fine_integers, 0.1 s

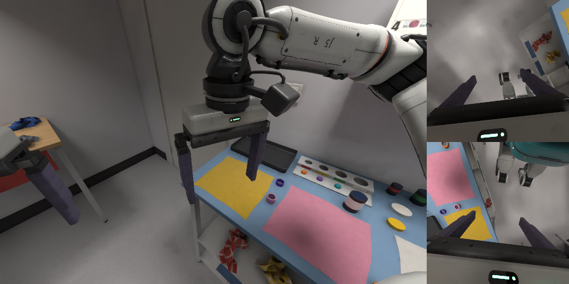R 344 -148 251, 0 0 -100, 0 100 0, 128. L 400 189 239, 0 0 -100, 0 -100 0, 128. Base. Head -25 32. Camera 153 -38 490, 77 -36 -53, -42 -91 0
34378,-14847,25113,-9,-31368,-4,12800,40043,18906,23918,31409,33,-69,12800,0,0,0,-4339,5595

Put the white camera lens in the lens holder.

34201,-14854,25203,-4,-31415,-7,12800,39869,18894,24023,31408,32,5,12800,130,3,-270,-4316,5611
